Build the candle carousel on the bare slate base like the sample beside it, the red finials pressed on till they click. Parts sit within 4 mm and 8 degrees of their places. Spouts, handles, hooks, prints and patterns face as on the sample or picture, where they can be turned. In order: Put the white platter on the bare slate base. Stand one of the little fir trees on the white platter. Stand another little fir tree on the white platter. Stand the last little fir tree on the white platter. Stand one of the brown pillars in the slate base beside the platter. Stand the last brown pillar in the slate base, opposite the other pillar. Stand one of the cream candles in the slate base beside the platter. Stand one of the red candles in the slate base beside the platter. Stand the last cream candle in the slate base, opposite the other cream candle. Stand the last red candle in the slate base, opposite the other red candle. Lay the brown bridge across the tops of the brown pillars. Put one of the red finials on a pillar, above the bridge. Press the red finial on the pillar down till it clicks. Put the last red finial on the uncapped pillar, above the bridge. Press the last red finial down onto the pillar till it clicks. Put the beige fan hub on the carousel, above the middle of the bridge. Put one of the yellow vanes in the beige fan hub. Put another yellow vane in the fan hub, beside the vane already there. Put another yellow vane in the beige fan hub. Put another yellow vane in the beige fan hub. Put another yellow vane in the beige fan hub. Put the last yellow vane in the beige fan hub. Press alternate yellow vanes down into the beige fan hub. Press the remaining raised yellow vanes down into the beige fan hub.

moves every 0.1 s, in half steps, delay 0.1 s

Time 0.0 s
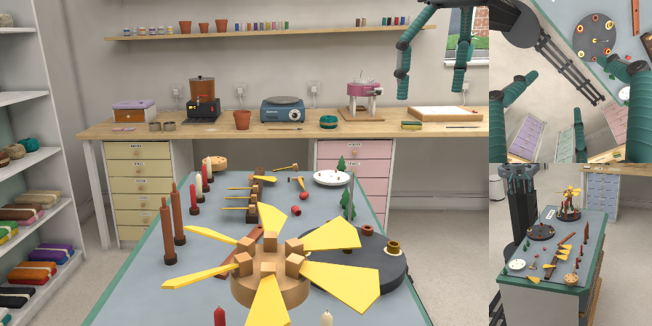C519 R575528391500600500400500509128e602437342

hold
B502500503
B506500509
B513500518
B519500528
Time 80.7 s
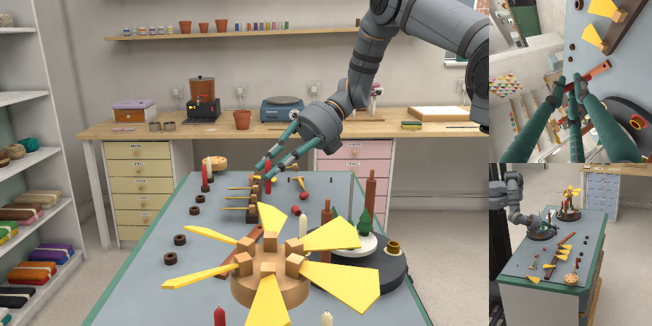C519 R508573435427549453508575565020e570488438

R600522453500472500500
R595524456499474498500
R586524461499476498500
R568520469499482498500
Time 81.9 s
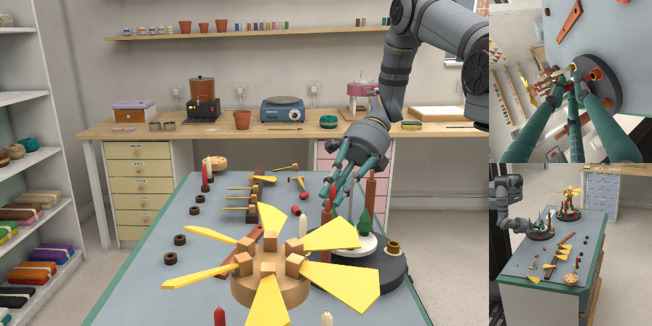C519 R537583421442549435491576565020e583493446

R500504500
R502508499
R501510502
R501512502
R500512500502500499500
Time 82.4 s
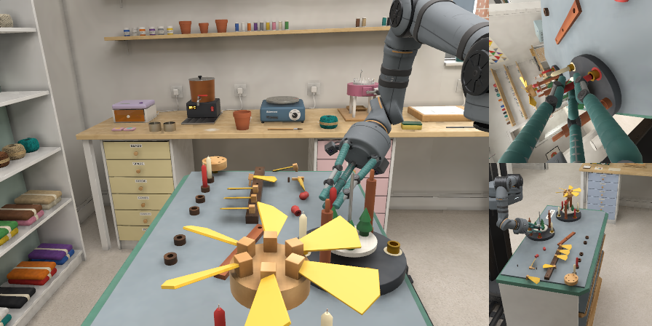C519 R538584421442548435491576564020e583495447

R500512500
R500512500
R500514500
R500516500
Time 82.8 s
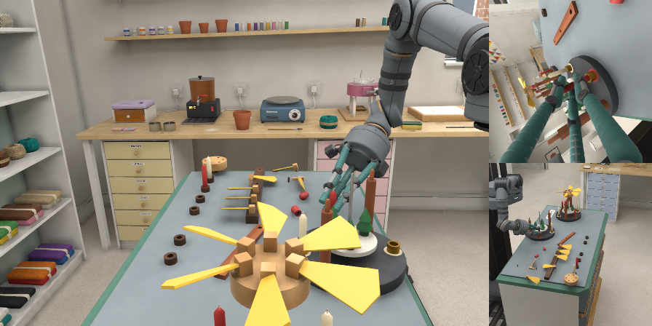C519 R538586421442549435491576565020e583496447

R500518500
R500518500
R500516500
hold
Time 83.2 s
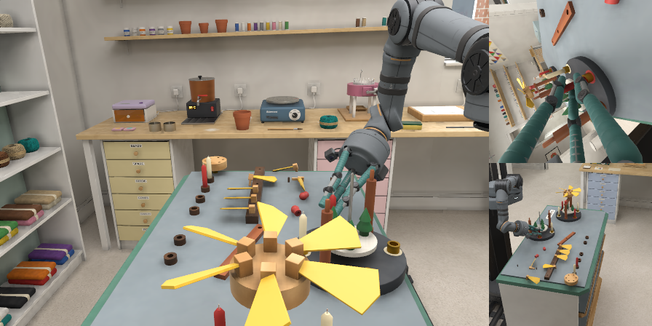C519 R538588421442548435491576564020e583498448

R498502501500500500500
R500502500502500499500
hold
hold
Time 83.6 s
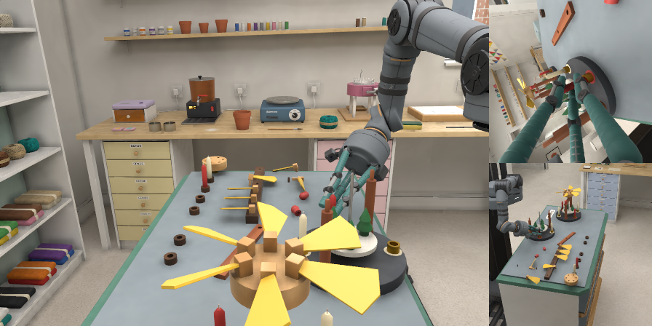C519 R538588421441548435491576564020e583498448

hold
hold
R500502500502498499518
R502502499
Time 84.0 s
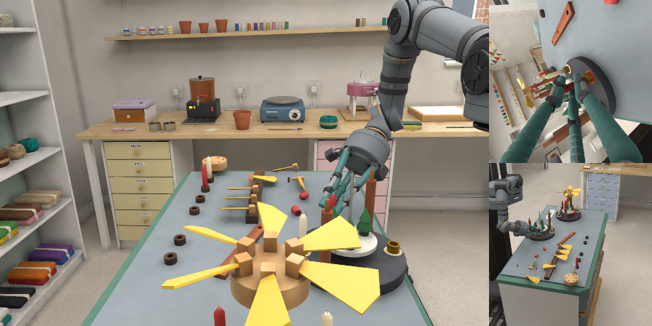C519 R538588421441549435491576565020e583498448

hold
hold
hold
hold
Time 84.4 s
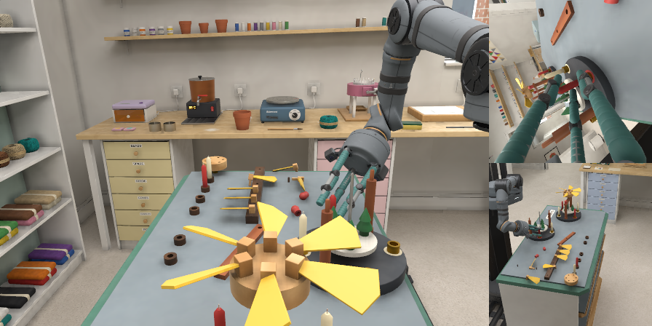C519 R538588421442549435491575565038e583497448

R501498502
R514488515
R527478530
R527476538500502500500
R517480536500504500500
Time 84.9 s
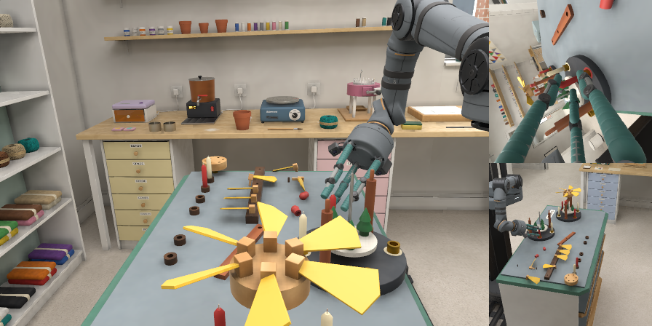C519 R542585427442549436492575565038e587495450

R497488534500508500500
R478496538499514503500
R456502556499522503500
R439504573500530500500
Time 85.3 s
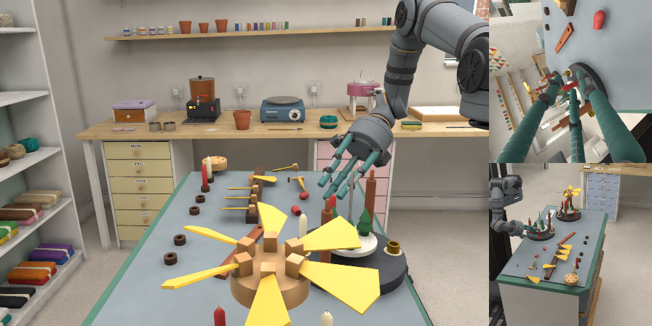C519 R538583436435549442498575566038e588495452

R428504582500536500500
R424504584500540500500
R425506586502540499500
R426506588503538501500e475516485
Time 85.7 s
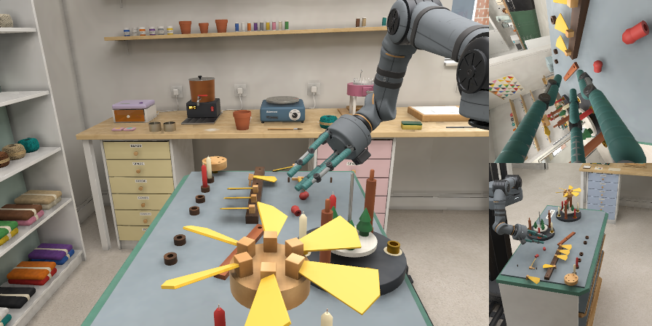C519 R522584454422549461516576563038e583498452

R425504586503538501500
R425504586502540499500
R425504586500540500500
R425506589500540500500
